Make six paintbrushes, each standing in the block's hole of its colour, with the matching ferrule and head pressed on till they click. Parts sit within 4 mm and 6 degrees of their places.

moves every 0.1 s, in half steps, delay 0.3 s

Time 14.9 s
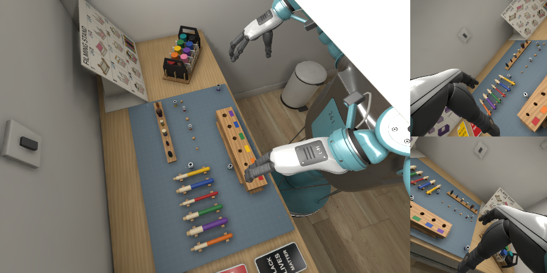C563 R540610379500600500401500488096t515488623i521606624m504606625e578588449 L541600279500600500599500512096t515512623i521394624m504394625e592574216

hold
B505497500
B516491499
B529483498
B537478497
B538477497
B531481498
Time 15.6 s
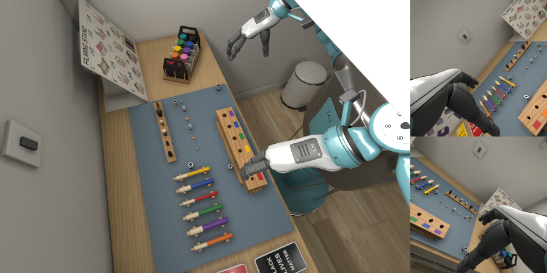C563 R534610382500600500401500489096t515488623i521606624m504606625e572588452 L535600282500600500599500511096t515512623i521394624m504394625e584574220

B518489499
hold
hold
hold
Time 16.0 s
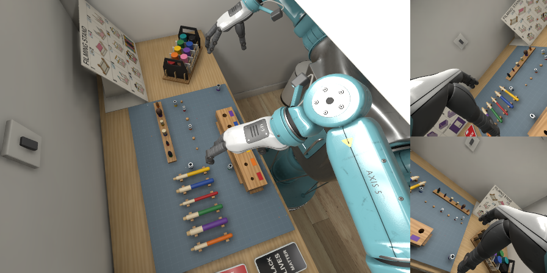C563 R519611390500600500401500489096t515488623i521606624m504606625e558589459 L519601290500600500599500511096t515512623i521394624m504394625e569574227

hold
hold
hold
hold
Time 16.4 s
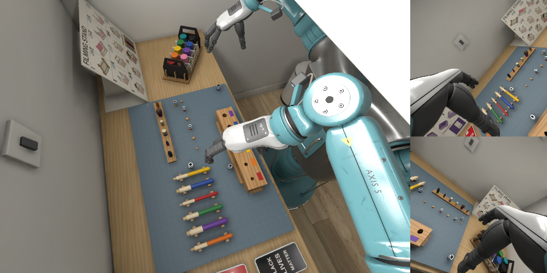C563 R520610389500600500401500489096t515488623i521606624m504606625e559588459 L520600289500600500599500511096t515512623i521394624m504394625e570574226

Lm500501500
Li498500500m500515500
Li496500500m500547485
Li495500500m501554465
Lm502540454
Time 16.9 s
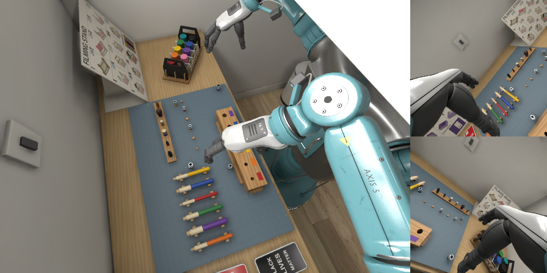C563 R520610389500600500401500489096t515488623i521606624m504606625e559588459 L520600289500600500599500511096t515512623i521394624m504395625e570574226

Li498500500m502517465
hold
hold
hold
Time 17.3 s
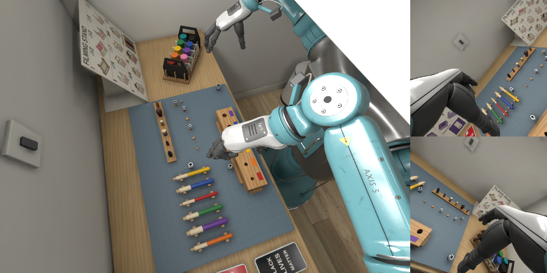C563 R520610389500600500401500489096t515488623i521606624m504606625e559588459 L520600289500600500599500511072t515512623i516396624m505454585e570574226

Rm500499500
Ri498500500m500485500
Ri496500500m500453485
Ri495500500m501446465
Rm502460454
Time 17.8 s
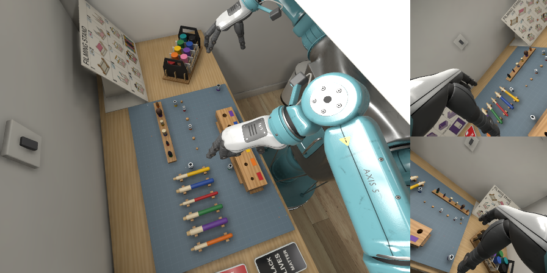C563 R520610389500600500401500489096t515488623i521606624m504605625e559588459 L520600289500600500599500511072t515512623i515394624m506457575e570574226

Ri498500500m502483465
hold
hold
hold
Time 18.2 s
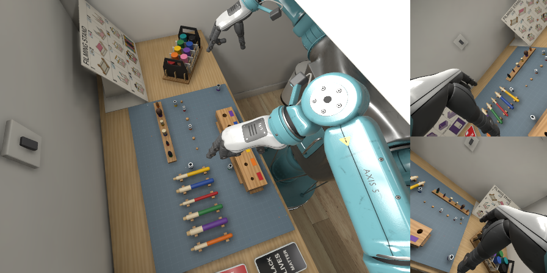C563 R520610389500600500401500489072t515488623i516604624m505546585e559588459 L520600289500600500599500511072t515512623i515394624m506457575e570574226

R500508502500490500500t500505501i500495501 L484514501507504505500t500495501i500505501
R499516504500480500500t500511501i500489501 L463528502517508511500t500489501i500510501
R497526504500470500500t500512501i500488501 L443544501526512516500t500488501i500512501
R497530504500462500500t500511499i500487495 L433554500533514523500t500487500i500513500
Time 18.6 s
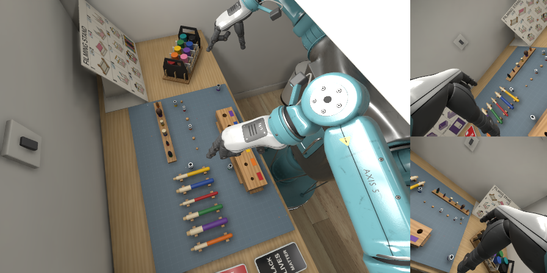C563 R520610389500600500401500489071t515488623i516605624m506543575e559589459 L520600290500600501599500510071t515512623i515395624m506457575e570575226

R499532506500460500500t500511493i500487487 L432558494534516530500t500488500i500513500
R499530508500460500500t500512485i500488483 L439554487529514533500t500488500i500513500
R499530506500460500500t501511484i501490488 L448550480525512534500t500487500i500513500
R497532506500460500500t501509489i501490495 L457546475523512536500t500489500i500512500
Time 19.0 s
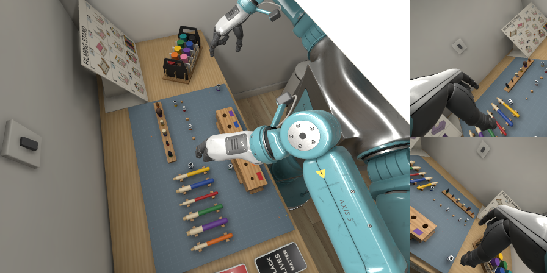C563 R519616390500600500406500466047t515503624i516587622m506543575e565595464 L507610291488597520599512503048t515496624i516411625m506457575e572589218

R499532506500460500500t501511495i501490499 L468540471518514539500t500490500i500511500
R499532508500460500500t501510498i501495500 L477536468514514541500t500491500i500504500
R499532508500460500500t500504499i500497500 L487530466510514538500t499500500
R497532506500460500500i500499500 L495526467506516537500t500498499i500505499m500500499
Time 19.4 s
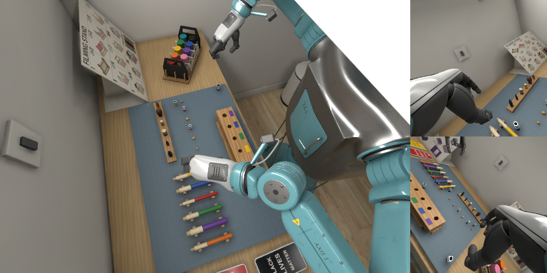C563 R519622391500600500419500441025t517517607i517572608m506543575e570600467 L496619287468586538593536498025t515482624i516427625m506457574e581603211

R497532506500460500500 L501520468504520537500t500499500i500502500m500499500
R499532506500460500500t500501500 L505516468505522533500t500498500
R499532508500460500500t500501500i500497499m500500499 L507512469504524529500t500494499i500503499m500500498
R497532508500458500500i500499500m500501500 L507510471501526522500t499500500i500499500m499500500
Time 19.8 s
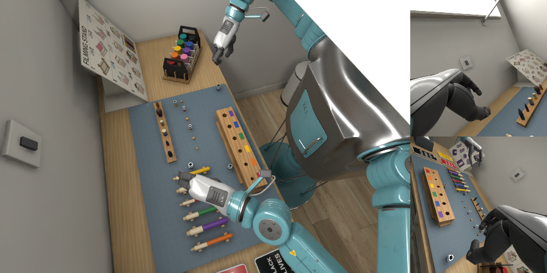C563 R519629393500600500440500420017t517524606i517568608m506543575e572603468 L493625280450572548579560491018t515477624i516432625m506457574e592611207

R497532506500458500500t500501500i500499500 L503508470500528516500t500497500i500503500m500500499
R497532506500460500500t501502500i500501500 L497504465500528510500t500500501i499499501m500500501e492476501
R499530506500460500500i500501500 L492504460497530504500t501497500i500501500
R499530506500460500500t500501500e481502491 L488506458493532495500t500501500i499499500
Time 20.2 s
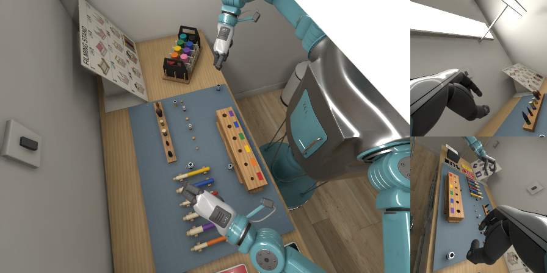C563 R519636394500600500466500406015t517525606i517567608m506544574e571605468 L494627274447562558564574479015t515474624i516433625m506456573e596610205

R499532506500460500500m500499500 L481504455484530487500t500501500i500499500
R497532508500460500500 L475506452477530480500
R499532506500460500500 L477514454466530472500
R497532506500460500500 L482528459456530469500
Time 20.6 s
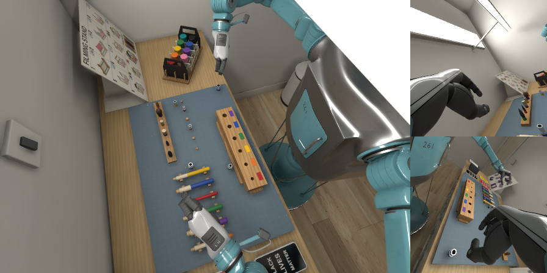C563 R518642395500600500494500400014t517526606i517568608m506544574e568606466 L492628266460563566557574464014t515473624i515433625m506456574e590605207

R497532506502460500500 L497550467449534466500
R497532508502460500500 L514574478445540465500
R499532508500460500500 L528588488449544466500
R499530506500462500500 L537592496455546467500
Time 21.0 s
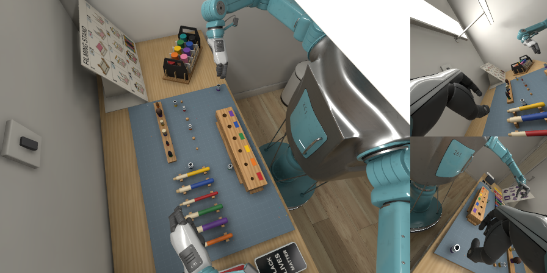C563 R518649397500600500523499403014t517527606i517568608m506543574e562608463 L489634256488584553558549435015t515474624i515432625m506456574e575597215

R499532504500470500500 L537578498466540472500
R498532502500480500500 L529556498479530481500
R500522502 L518530499490516488500
hold
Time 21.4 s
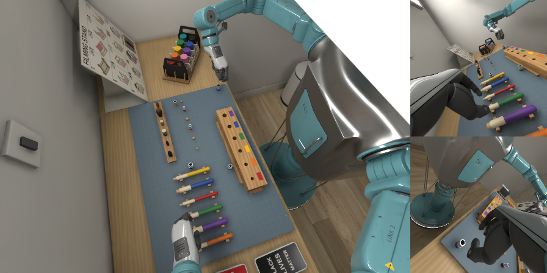C563 R518655398500600500549500413014t517527606i517568608m506543574e557611460 L497652253521596519540509409015t515474624i515432625m506456574e561597225

hold
hold
hold
L503516505
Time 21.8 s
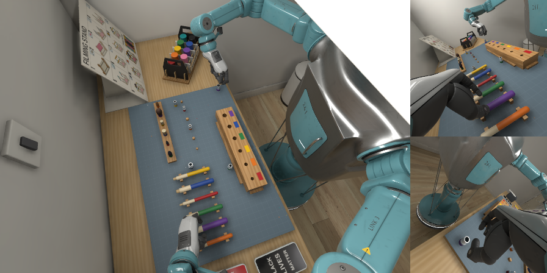C563 R517659398500600500554499416014t517527606i517568608m506543574e556612459 L500657252530595509530500405015t515474624i515432625m506456574e559598228

L509534505
L513546506
L515546506t500497500i500502500
L514540504t500495500i500504500
